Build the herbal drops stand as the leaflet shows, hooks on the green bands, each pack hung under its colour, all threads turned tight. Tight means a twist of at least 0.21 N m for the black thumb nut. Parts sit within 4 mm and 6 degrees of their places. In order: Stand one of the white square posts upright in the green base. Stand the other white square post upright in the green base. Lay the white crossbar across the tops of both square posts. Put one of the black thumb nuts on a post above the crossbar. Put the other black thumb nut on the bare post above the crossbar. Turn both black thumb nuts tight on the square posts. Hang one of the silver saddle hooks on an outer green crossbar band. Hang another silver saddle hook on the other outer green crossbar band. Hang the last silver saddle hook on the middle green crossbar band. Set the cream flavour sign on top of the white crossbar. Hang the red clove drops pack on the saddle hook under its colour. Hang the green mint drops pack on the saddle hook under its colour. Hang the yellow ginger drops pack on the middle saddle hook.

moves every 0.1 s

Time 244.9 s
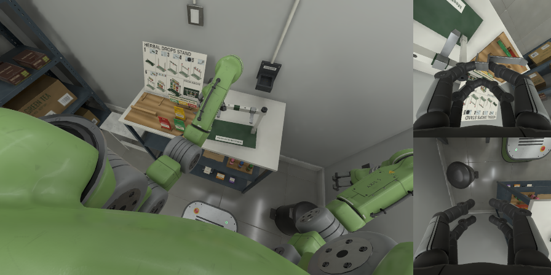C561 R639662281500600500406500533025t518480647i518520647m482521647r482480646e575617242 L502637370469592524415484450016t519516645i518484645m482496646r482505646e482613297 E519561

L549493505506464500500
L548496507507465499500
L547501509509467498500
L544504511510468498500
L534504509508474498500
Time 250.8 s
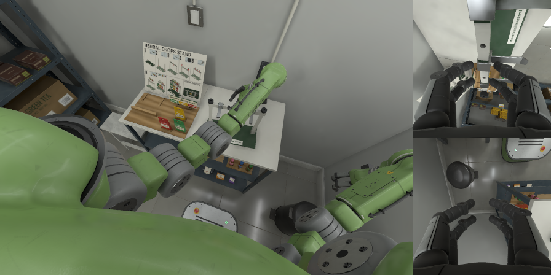C561 R639663281500600500406500533025t518480647i518520647m482521647r482480646e575618242 L533645375461588526472515405034t519528646i518477646m482478647r482522646e504609306 E519561

Lt499502501
L499498499
L501492497
L504486495500501500500t500499500i500502500m500502500r500498500
L502481497498505501500t501492500i500505500m500505500r500495500
L497480500495511502500t501487500
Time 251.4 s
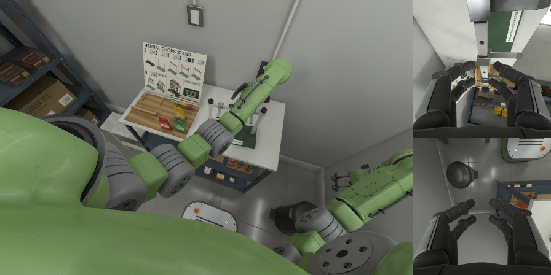C561 R639663281500600500406500533025t518480647i518520647m482521647r482480646e574618242 L534640374461588526467513407029t518525647i518480647m482480647r482520646e505606306 E519561

L485484507490520504500t500487500i500505500m500505500r500495500
L474491513487529506500t500494499i500504500m500504500r500496500
L468495517485533507500t500497499i500505499m500505499r500496499
L467496518485534508500t500490496i500516494m500516494r500485494
L468495518485534507500t500498499i500503499m500503499r500497499
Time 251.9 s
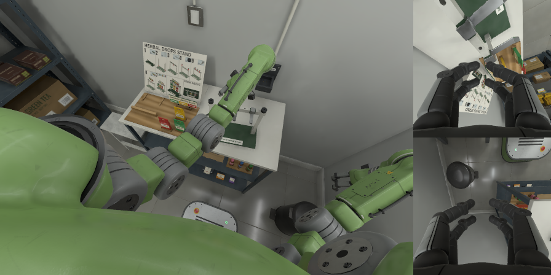C561 R639663281500600500406500533025t518480647i518520647m482521647r482480646e575618242 L521636382465590524423487437004t518511645i518491644m482492644r482509644e498603309 E519561

L469496517485534507500t500493497i500510496m500510496r500490496
L468497518485534507500t500504502i500493503m500492503r500507503
L466498520485534507500r500506503
L463500522486534506500i500492503
L462502523486535506500t500502501
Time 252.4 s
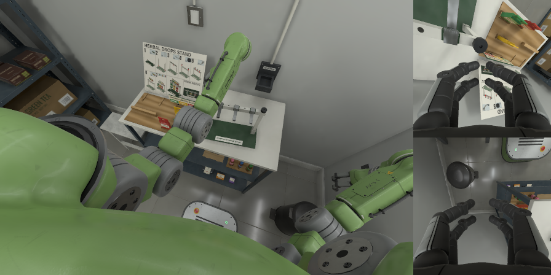C561 R639663281500600500406500533025t518480647i518520647m482521647r482480646e575618242 L504635393468592520405467499011t518514646i518487646m482486646r482514646e489600315 E519561

L462503523486535506500
L464504522486535506500
L468508519486535505500
L471512516487535505500
Re501501501 L475517514487535505500e487490509
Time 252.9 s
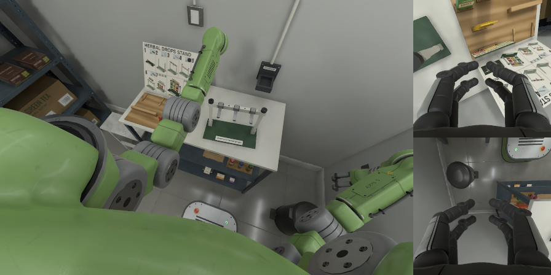C561 R639663281500600500406500533025t518480647i518520647m482521647r482480646e575618242 L488640404470594516429467563012t518514647i518486646m482485646r482514647e480596322 E519561

L477521512488535504500
L479524511488535503500
L480528510488536503500
L481529511489536503500
L481531510489536503500
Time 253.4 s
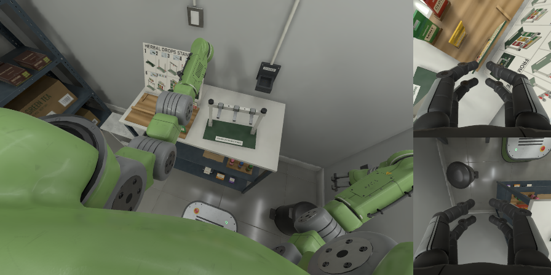C561 R639664281500600500406500533025t518480647i518520647m482521647r482480646e575619242 L477655410473596512485483597012t518514647i518486646m482485646r482514647e475594327 E519561

L482531509489535503500
L483529509490533502500e493500514
L487522507492526501500
L491515504494519501500
L495506502497510501500
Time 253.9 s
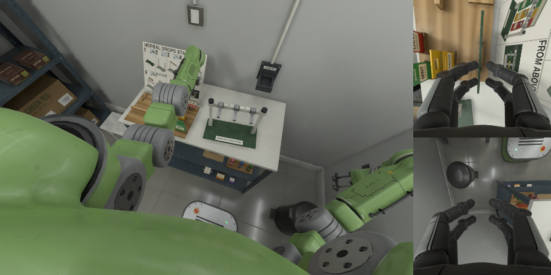C561 R639662280500600500406500533025t518480647i518520647m482521647r482480646e575619242 L471666414475597509532500595012t518514647i518486646m482485646r482514647e472592333 E519561

L498503499
Re501499501 L500499498501500500500e500507499
hold
hold
hold
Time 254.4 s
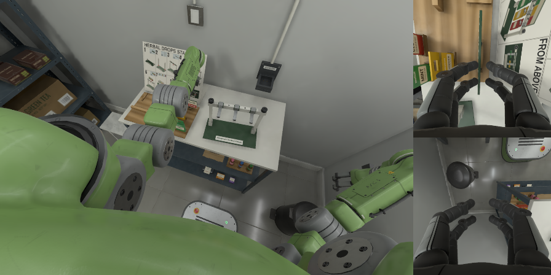C561 R639662281500600500406500533025t518480647i518520647m482521647r482480646e575618242 L471666414475596510533499594012t518514647i518486646m482485646r482514647e471593333 E519561

B498507500
B494518499
B492525498
B494521499
hold
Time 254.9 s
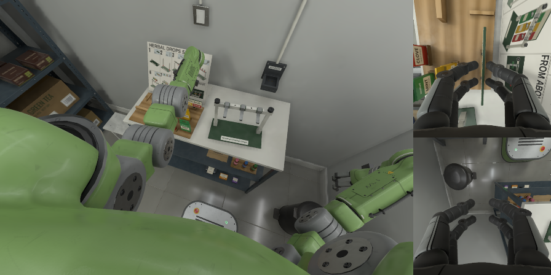C561 R640661281501600500406501533025t518480647i518520647m482521647r482480646e577618242 L471666414476597510533499594012t518514647i518486646m482485646r482514647e474593333 E519561

hold
hold
hold
hold
hold
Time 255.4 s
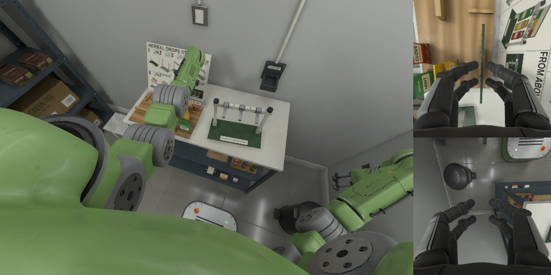C561 R638663281499600500406500533025t518480647i518520647m482521647r482480646e573618242 L470666414475596510533499594012t518514647i518486646m482485646r482514647e469593333 E519561

L492500498
hold
hold
hold
L505504499
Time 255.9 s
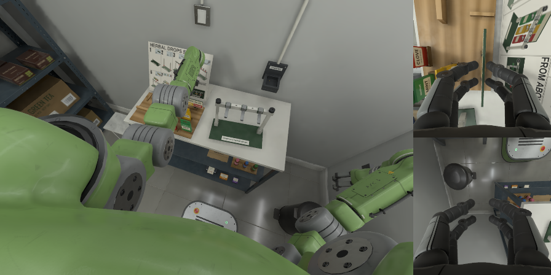C561 R640662281500600500406500533025t518480647i518520647m482521647r482480646e575618242 L471667414475596510533499594012t518514647i518486646m482485646r482514647e472593333 E519561

L507509500500501500500
Re501499501 L504513500e503504505
L500515500
L498515499
L498512499
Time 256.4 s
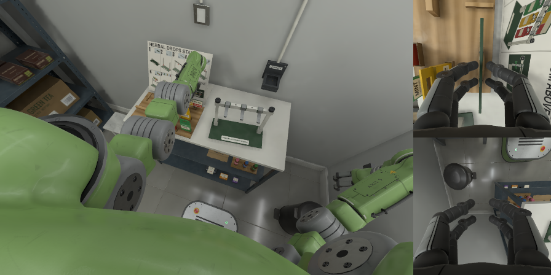C561 R639661280500600500406500533025t518480647i518520647m482521647r482480646e575617242 L472673415475596509534499594012t518514647i518486646m482485646r482514647e473593335 E519561

Re501499501 L499511497e501493506
L500508498
L500503498
L499501497
hold
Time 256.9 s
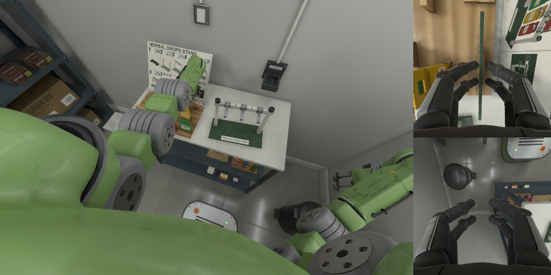C561 R639661280500600500406500533025t518480647i518520647m482521647r482480646e575617242 L472677415475596510534499594012t518514647i518486646m482485646r482514647e473591337 E519561

Lt500497500i500502500m500502500r500497500
Lt500495500i500504500m500504500r500495500
Lm500505500r500495500
Lt500495500i500504500m500505500r500495500
Lt500495500i500504500m500505500r500495500
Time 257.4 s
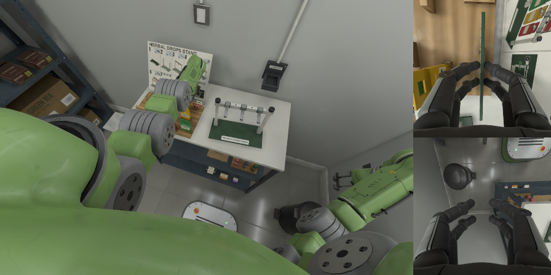C561 R639661281500600500406500533025t518480647i518520647m482521647r482480646e575617242 L472677415475596510534499594004t518509647i518489647m482489647r482509647e473591337 E519561

Lt500500499i500504500m500501500r500494500
Lt500494497i500509496m500510496r500491496
Lt500483490i500525486m500526485r500475485
Lt500472483i500537474m500539473r500463472
Lt500471482i500539472m500541470r500461470
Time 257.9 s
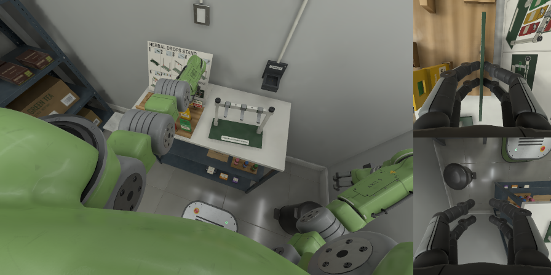C561 R639661280500600500406500533025t518480647i518520647m482521647r482480646e575617242 L472677415475596509534499594000t518507645i518491646m482491646r482506646e473591337 E519561

Lm500540471
hold
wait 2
L500490498
L500481497
L501473496
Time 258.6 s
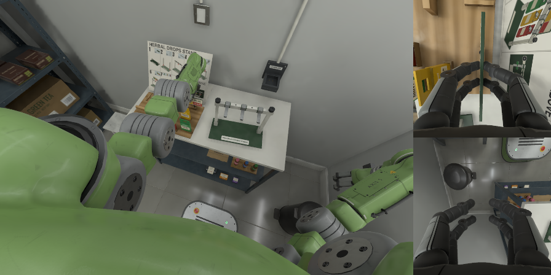C561 R639661280500600500406500533025t518480647i518520647m482521647r482480646e575617242 L472673415475596510534499594000t518506645i518491646m482491646r482506646e473591336 E519561

L504469494e501500490
L514466490502499499500
L525466484504498498500
L531468480505498498500
L534468480505498499500
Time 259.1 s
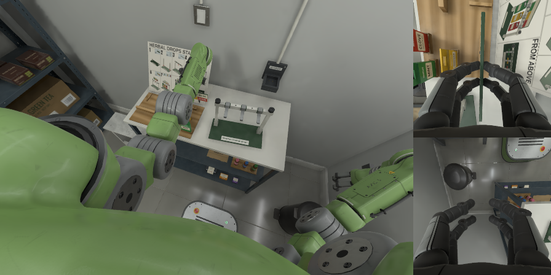C561 R639662280500600500406500533025t518480647i518520647m482521647r482480646e575617242 L482658410477596514532493595000t518506645i518491646m482491646r482506646e475595326 E519561

L535468480504498498500
L535469480504498498500
L534470480504498498500
L534470480504498499500
L535470480503498499500
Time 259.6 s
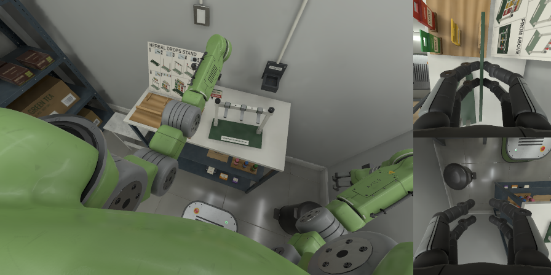C561 R639662281500600499406500533025t518480647i518520647m482521647r482480646e575617242 L500642400480595522528484595000t518506645i518491646m482491646r482506646e482594316 E519561

L537471480502499499500
L537472480501499499500
L537474480500498499500
Re501501501 L538476479e520479496
L539478478500498499500e521481495
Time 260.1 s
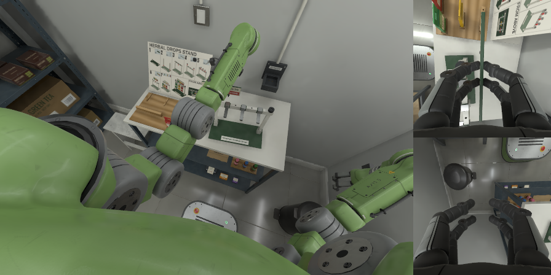C561 R639662281500600500406500533025t518480647i518520647m482521647r482480646e575618242 L520628390480595523526482595000t518506645i518491646m482491646r482506646e491587312 E519561

L539483476501498499500e521489494
L539491474500498500500
L540497475494499502500
L539501478488499503500e532476512
L532502484487499503500e530478516
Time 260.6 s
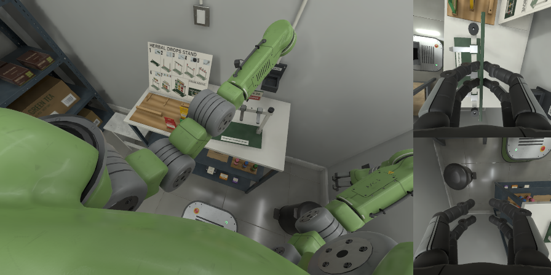C561 R639662281500600500406500533025t518480647i518520647m482521647r482480646e575618243 L542624378477596516523490597000t518506645i518491646m482491646r482506646e504579312 E519561

Re501500501 L522502488489499503500e523484514
L509500493
hold
L497499498500500499500
Lt500474483i500539471
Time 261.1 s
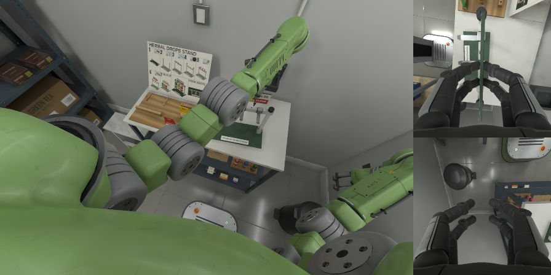C561 R639661281500600500406500533025t518480647i518520647m482521647r482480646e574617242 L548624374474596506522500597000t518506645i518491646m482491646r482506646e510574315 E519561

L498499499
hold
L497501499
L494502499500500501500
L493503499
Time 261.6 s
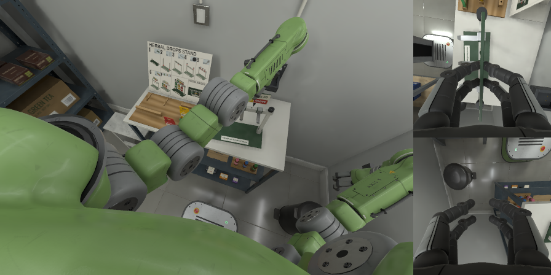C561 R639662281500600500406500533025t518480647i518520647m482521647r482480646e574617242 L547625374474596506522500597000t518507645i518491646m482491646r482506646e509574315 E519561

L495503499
L497504498
L498505498
L499505499
L499504499
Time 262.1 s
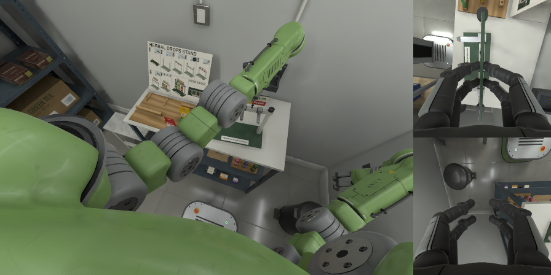C561 R639661281500600500406500533025t518480647i518520647m482521647r482480646e575617242 L546628374473596506522500597000t518507645i518491646m482491646r482506646e509576315 E519561

L498503499500500500500
L498504499
L498505500
L498505500
L498505500
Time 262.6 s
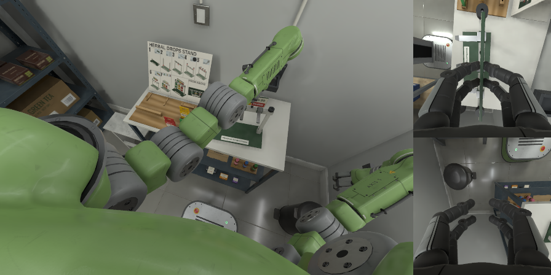C561 R639661281500600500406500533025t518480647i518520647m482521647r482480646e574617242 L546630374473596506522501597000t518507645i518491646m482491646r482506646e510578315 E519561

L499504500
hold
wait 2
Lt500485492i500524487m500525487r500477487
Lt500499499i500503499m500503499r500497499
L498499499t500501500i500499500m500499500r500501500
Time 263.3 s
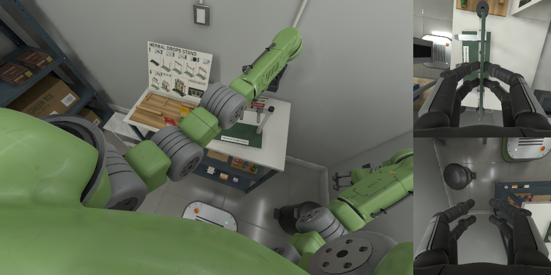C561 R639661281500600500406500533025t518480647i518520647m482521647r482480646e575617242 L547631375473596506522500597001t518508646i518491646m482490646r482508646e510579315 E519561

Lt500501500i500499500m500499500r500501500
Lt500501500i500499500m500499500r500501500
Lt500502500i500498500m500498500r500502500
Lt500503499i500497499m500497499r500503499
Lr500502499
Lt500502500i500499500m500499500r500503500
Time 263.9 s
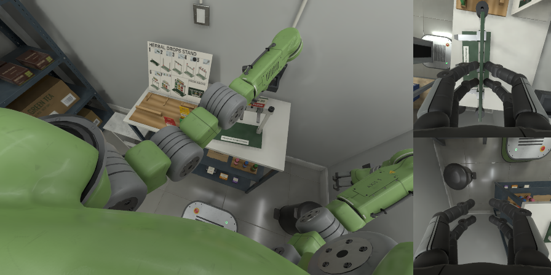C561 R639661281500600500406500533025t518480647i518520647m482521647r482480646e574617242 L547631375473596506522501597009t518512645i518487645m482487646r482511646e510579315 E519561

Lt500502501i500499501m500499501r500503501
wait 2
Lr500501500
Lt500501500r500501500
L499495498
L501488498
L499481499
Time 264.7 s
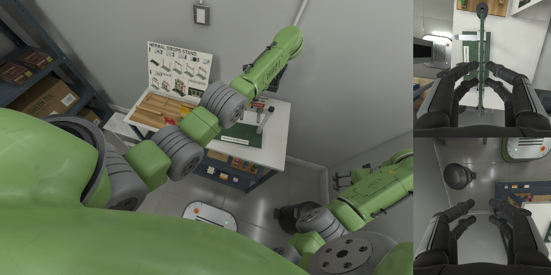C561 R639661281500600500406500533025t518480647i518520647m482521647r482480646e574617242 L547629374473596506522500597012t518514646i518486646m482486647r482514647e510577315 E519561

L490478500500501499500
L476481502499501498500
L458489505499501497500e473507499
L446494507499501496500e465513498
L441497507499501496500e463513497
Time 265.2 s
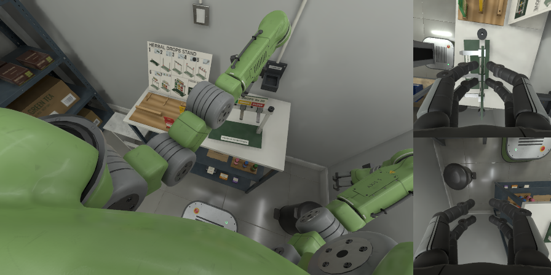C561 R639662281500600500406500533025t518480647i518520647m482521647r482480646e574617242 L533622377478597506524500597012t518514646i518486646m482486647r482514647e499577314 E519561

L442497507499502497500
L443499506498502497500
L444501505498502497500
L444505503499501497500
L444511501499501496500
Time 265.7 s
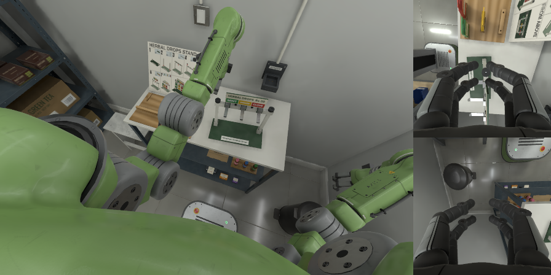C561 R639662281500600500406500533025t518480647i518520647m482521647r482480646e575617242 L504623380485599504527500596012t518514646i518486646m482486647r482514647e481583310 E519561

L445517498499502496500
L448522496499502497500
L451527495499502497500
L453530494498501497500
L455532493498501497500
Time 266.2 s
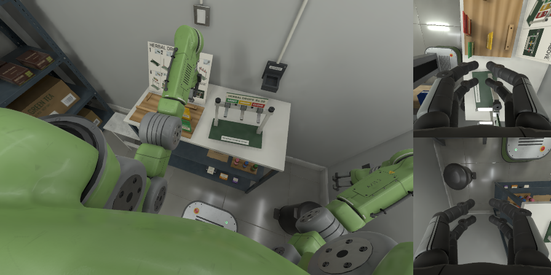C561 R639662281500600500406500533025t518480647i518520647m482521647r482480646e575617242 L478635379492600503530500595012t518514646i518486646m482486647r482514647e467594304 E519561

L456533492499501497500
L456534491499502497500
L458534491499502497500e483517489
L460534491499501497500e484513490
Re501499501 L465529492499501498500e487513493
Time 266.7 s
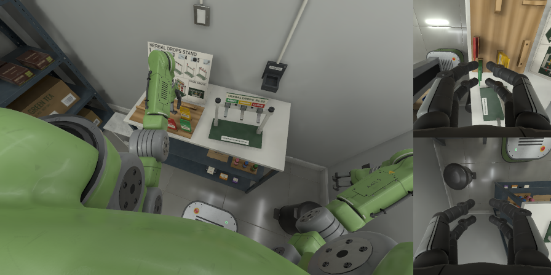C561 R639662281500600500406500533025t518480647i518520647m482521647r482480646e575617242 L456653375498600500533500594012t518514646i518486646m482486647r482514647e457604298 E519561

L473522494500501498500e490510496
L483513496500501499500e494506498
L493505497e498502499
Le500501501
L500499499
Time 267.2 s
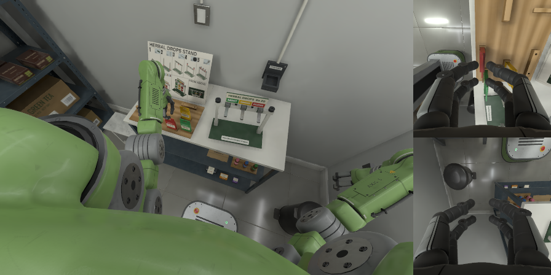C561 R639661281500600500406500533025t518480647i518520647m482521647r482480646e575617242 L448659373500600500534500594012t518514646i518486646m482486647r482514647e454606297 E519561

hold
L500503499
L501510499
L501516499500499500500
L500517500
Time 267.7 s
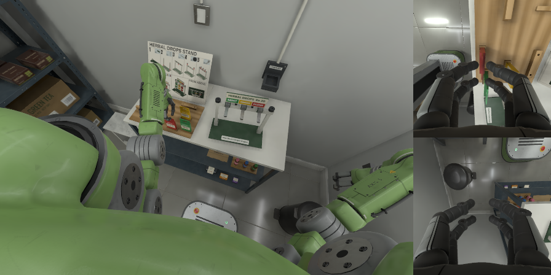C561 R639661281500600500406500533025t518480647i518520647m482521647r482480646e575617242 L449663373500600500533500594012t518514646i518486646m482486647r482514647e454608297 E519561

L500515500
L499513499
L500510498
hold
hold
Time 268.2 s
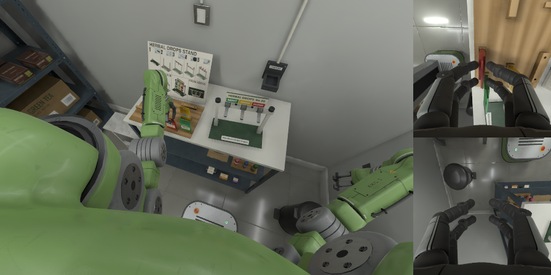C561 R639661281500600500406500533025t518480647i518520647m482521647r482480646e575617242 L449669373500600500533500594012t518514646i518486646m482486647r482514647e454611296 E519561

L499499499
Lt500496500i500505500m500505500r500495500
hold
Lm500505500r500495500
Lt500496501i500505500m500505500r500495500
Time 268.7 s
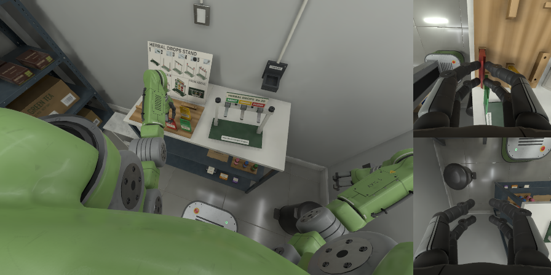C561 R639661281500600500406500533025t518480647i518520647m482521647r482480646e575617242 L449669373500600500533500594004t518511646i518490646m482490647r482510647e454611296 E519561

Lt500496501i500505500m500505500r500495500
Lt500496500i500505500m500505500r500495500
Lt500498499i500502499m500503499r500497499
Lt500495497i500507496m500508496r500492496
Lt500492496i500512494m500513493r500487493
Lt500491496i500513494m500514493r500486493
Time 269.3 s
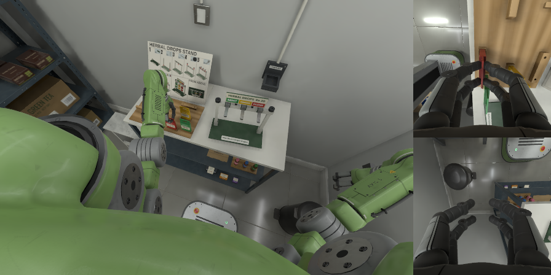C561 R639661281500600500406500533025t518480647i518520647m482521647r482480646e575617242 L449669373500600500533500594000t518508646i518493646m482493647r482507647e454611296 E519561

Li500513494
L500495499
L500487499t500492496
L500478499501500500500
L502471500504500499500
